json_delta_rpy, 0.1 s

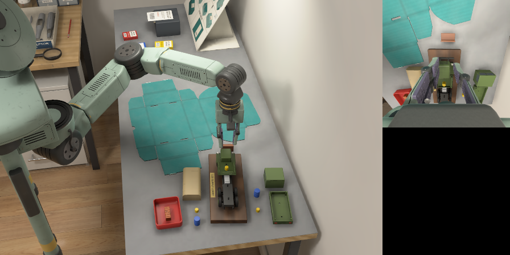R 726 -140 109, 0 -1 -100, 88 -47 0, 32. Base. Camera 145 -1025 1183, 33 64 -69, 88 -47 -2

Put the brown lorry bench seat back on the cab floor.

{"arm": {"position": {"x": 8.0, "y": 13.0, "z": -10.4}, "grip": 0.45}}
